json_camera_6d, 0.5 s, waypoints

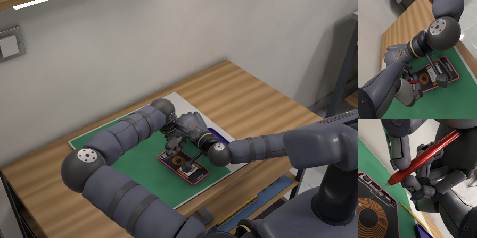R 3 24 1428, -27 -1 96, -50 -85 -15, 0, tips 35 65 102, 21 42 64, 5 40 64, -10 38 59, -22 38 55. L -15 108 1310, -21 81 55, -57 36 -74, 0, tips 18 -36 106, 19 -57 108, 6 -45 63, -10 -43 56, -22 -42 51. Base. Camera 1796, 2 -75 -66
{"right": {"position": [0.003, 0.024, 1.428], "rotation": [-0.820, 0.526, -0.227, -0.504, -0.851, -0.148], "gripper": 0.000, "thumb": [0.035, 0.065, 0.102], "index": [0.021, 0.042, 0.064], "middle": [0.005, 0.040, 0.064], "ring": [-0.010, 0.038, 0.059], "little": [-0.022, 0.038, 0.055]}, "left": {"position": [-0.015, 0.108, 1.310], "rotation": [0.799, 0.463, -0.384, -0.566, 0.359, -0.742], "gripper": 0.000, "thumb": [0.018, -0.036, 0.106], "index": [0.019, -0.057, 0.108], "middle": [0.006, -0.045, 0.063], "ring": [-0.010, -0.043, 0.056], "little": [-0.022, -0.042, 0.051]}, "base": [0.000, 0.000, 0.000]}

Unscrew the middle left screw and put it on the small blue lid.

{"right": {"position": [0.004, 0.024, 1.428], "rotation": [-0.820, 0.525, -0.227, -0.504, -0.851, -0.148], "gripper": 0.000, "thumb": [0.034, 0.065, 0.102], "index": [0.021, 0.042, 0.065], "middle": [0.005, 0.040, 0.064], "ring": [-0.010, 0.038, 0.059], "little": [-0.022, 0.037, 0.055]}, "left": {"position": [-0.013, 0.108, 1.314], "rotation": [0.105, 0.715, -0.691, -0.967, -0.089, -0.239], "gripper": 0.000, "thumb": [0.018, -0.044, 0.102], "index": [0.020, -0.051, 0.105], "middle": [0.006, -0.045, 0.063], "ring": [-0.010, -0.043, 0.056], "little": [-0.022, -0.042, 0.051]}, "base": [0.000, 0.000, 0.000]}
